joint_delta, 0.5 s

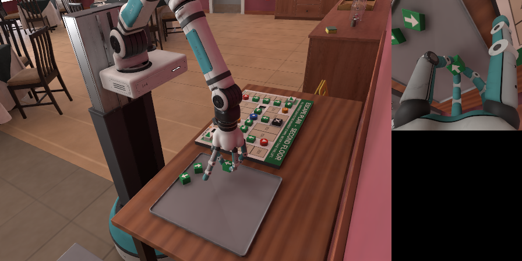R joints 9 42 107 0 31 -13, 563 -80 73, 0 0 -100, 100 7 0, 28, tips 0 -24 146, 95 -31 143, 13 17 146, -12 17 146, -98 -31 142. Torso joints 746. Base. Camera 956 -676 689, -55 63 -55, 78 61 -9

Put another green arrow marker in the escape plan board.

R352423665503414626485t500511495i500500500m497491496r503491496l498499498 B500500500
